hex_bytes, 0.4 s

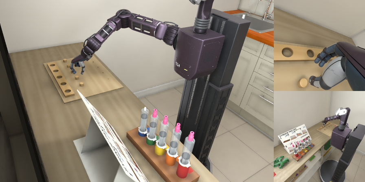R -294 657 1126, 0 100 -1, -98 0 17, 29, tips 12 18 104, 20 60 105, 6 60 105, -8 34 56, -18 33 50. Base. Camera 765, 3 56 83, 100 -6 0

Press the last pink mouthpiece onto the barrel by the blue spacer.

5ABB369058167E8A6CA48800800800800800800800800800800800800800800800800800800
